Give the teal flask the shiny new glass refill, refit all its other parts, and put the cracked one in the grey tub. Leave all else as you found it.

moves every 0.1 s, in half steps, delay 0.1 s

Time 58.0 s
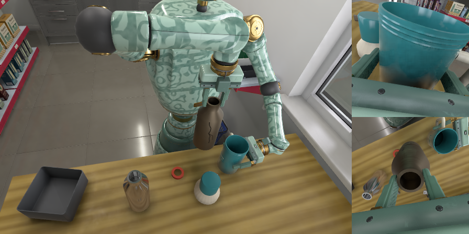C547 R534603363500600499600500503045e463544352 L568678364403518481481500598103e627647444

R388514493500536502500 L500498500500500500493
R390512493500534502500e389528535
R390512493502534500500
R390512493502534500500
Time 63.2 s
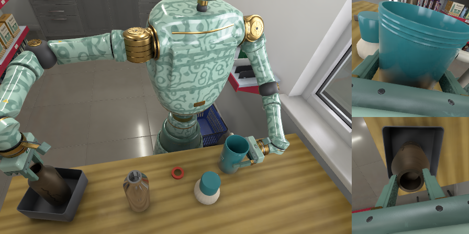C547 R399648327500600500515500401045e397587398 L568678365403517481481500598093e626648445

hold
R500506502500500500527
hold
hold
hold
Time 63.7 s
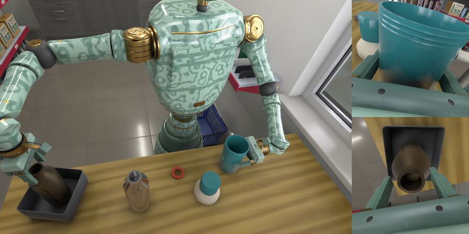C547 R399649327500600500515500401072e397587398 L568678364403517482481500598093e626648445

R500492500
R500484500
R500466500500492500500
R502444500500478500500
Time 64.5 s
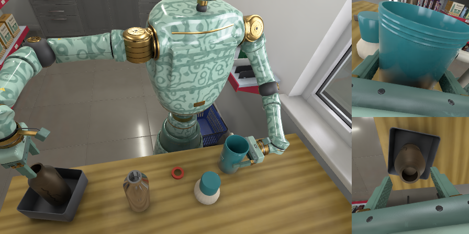C547 R404635326500600500534500406072e397585398 L568678364403517481481500598093e626648445

R609494499502464500500
R613498497502464498500
R613500497500464498500
R611500497500464498500
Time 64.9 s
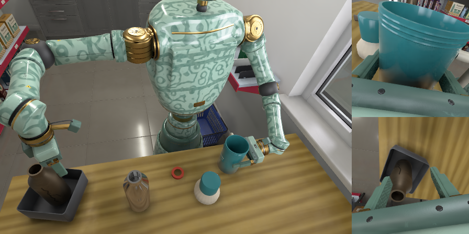C547 R429632325500600500560500420072e400584390 L568678364403517481481500598093e626648445

R611500497500464500500
R611498497500464500500
R611498499500466498500
R609498499500466498500e540500432
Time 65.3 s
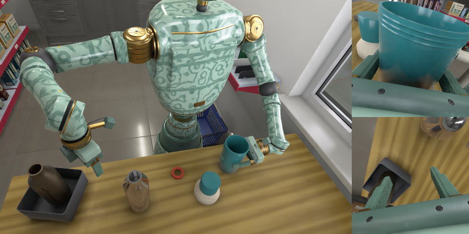C547 R452632324499600500579501438072e406585377 L568678364403517482481500598093e626648445

R601500498500472498500e546494435
R587498496
R566500500500496500500
R544500499
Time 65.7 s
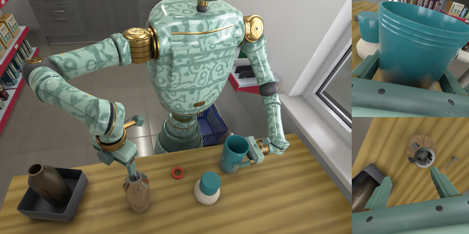C547 R470632324500600500587500451072e413584367 L568678364403517482481500598093e626649445

R524500501
hold
hold
R500498500
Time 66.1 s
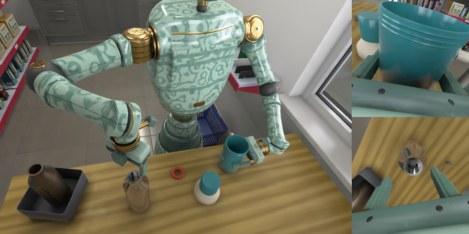C547 R477632324500600500587500452072e417584363 L568678364403517481481500598093e626649445

R500498500
hold
R500500500
R500508498
R500518498
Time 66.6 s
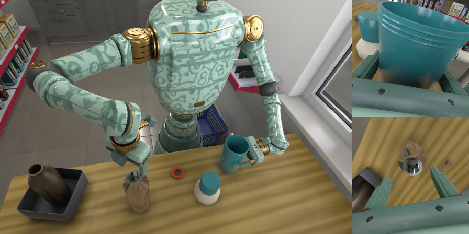C547 R477633323500600500587500451072e417584363 L568678364403517481481500598093e626649445

R502534496
R503548494
R502556496
R502554498
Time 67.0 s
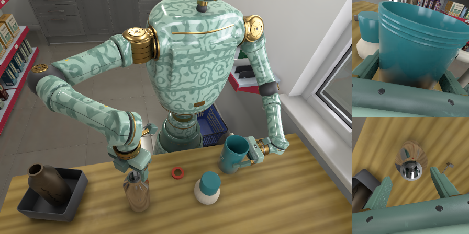C547 R477642322500600500587500452072e418587363 L568678364403517481481500598093e626649445

R500540500
R500526502
R500512502
hold
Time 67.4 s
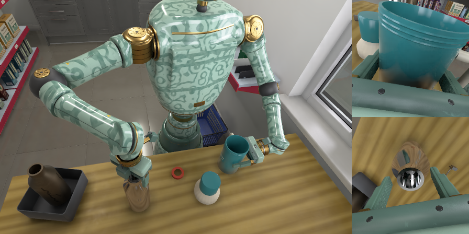C547 R477649322500600500588500452072e418589363 L568678364403517481481500598093e626648445

hold
R500498500500500500496
hold
R500500500500500500496
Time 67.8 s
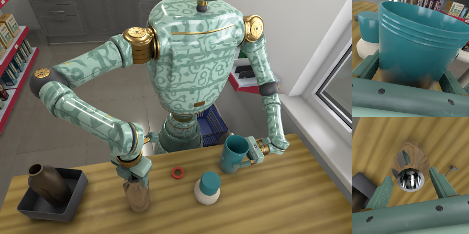C547 R477648322500600500588500452068e418589362 L568678364403517481481500598093e626648445

hold
R500500502500500500496
R500498502
R500498502500500500496
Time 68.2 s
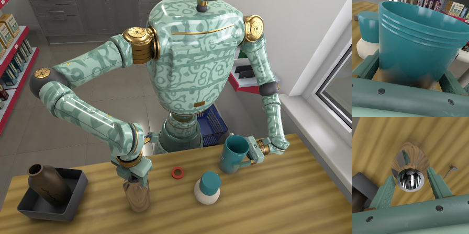C547 R477649322500600500588500452060e418589363 L568678364403517481481500598093e626648445

hold
R500500500500500500496
hold
R500500500500500500496
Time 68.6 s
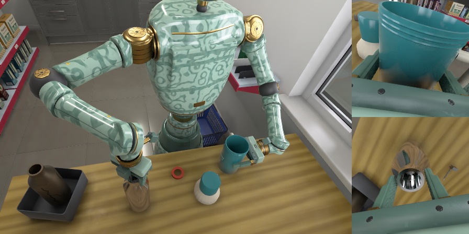C547 R477649322500600500588500452052e418589362 L568678364403517481481500598093e626648445

hold
R500498502500500500496
hold
R500498500500500500496
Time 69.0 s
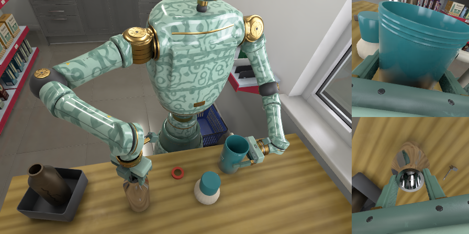C547 R477649322500600500588500452045e418589363 L568678364403517481481500598093e626649445

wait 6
R500496502
hold
hold
hold
R500488500
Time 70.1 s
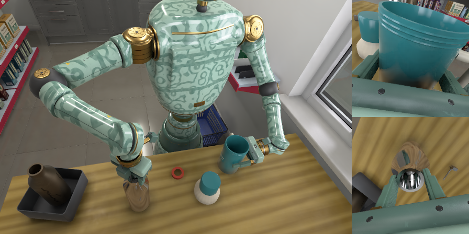C547 R477649322500600500588500452045e418589362 L568678364403517481481500598093e626648445

R500474500
R500452500500494498500
R500430500500488498500
R502410500498486500500
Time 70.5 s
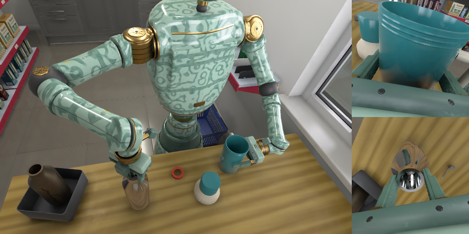C547 R477640322500600501589500455045e417586363 L568678364403517481481500598093e626648445

R502396500498486500500
R506390503498484500500
R511388505498484500500
R531396512498484500500
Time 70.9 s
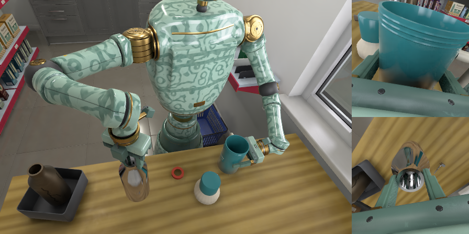C547 R478618323500600500594501465045e419579361 L568678364403517481481500598093e626649445

R550406522500486500500
R571426532500486500500
R586446540500486500500
R593466545500484500500
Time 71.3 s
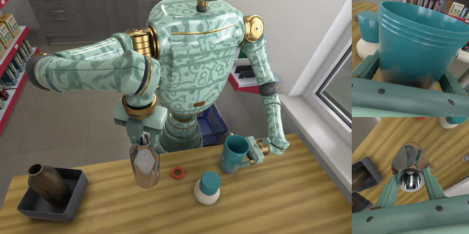C547 R489604328500600500596500474045e426573357 L568678364403517481481500598093e626649445

R597480546498484500500
R599490546498486500500
R601496548500486500500
R601500548500484500500
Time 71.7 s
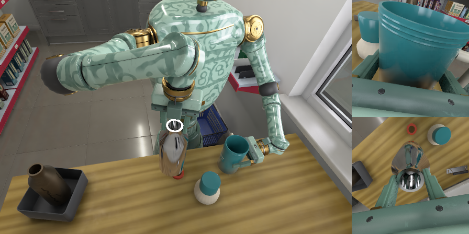C547 R512600338500600500599500486045e445568347 L568678364403517481481500598093e626649445

R599500548500484500500
R599498548500486500500
R599498548500486500500
R601498548500486498500e604500490
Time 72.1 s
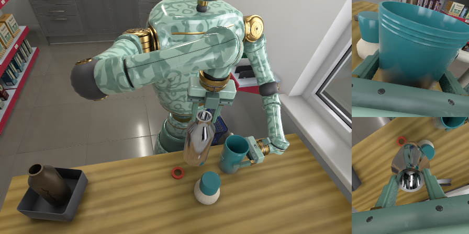C547 R533600348499600500600501496045e464567342 L568678364403517482481500598093e626649445

R601500546500484498500e607504497
R601500546498484500500
R601500548498486500500
R599498548500486500500
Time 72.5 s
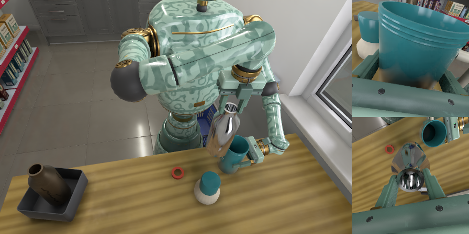C547 R554601357500600500600500507045e486566343 L568678364403517481481500598093e626648445

R595500545500486498500
R584504538498490498500
R567510530
R538514517e541514513
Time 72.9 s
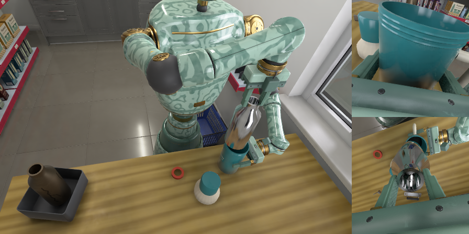C547 R571602366500600500599500514045e503564348 L568678364403517481481500598093e626648445

R515518506
R502512500
hold
hold
